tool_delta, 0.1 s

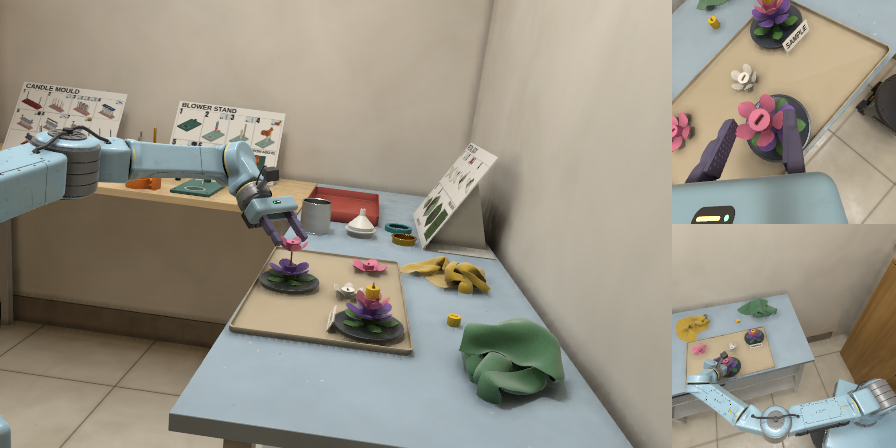R -75 290 1024, 59 60 -55, -69 1 -73, 54. Base. Camera 389, 3 24 97, 99 -12 0

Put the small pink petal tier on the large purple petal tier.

R486500511500500500494 B500500500
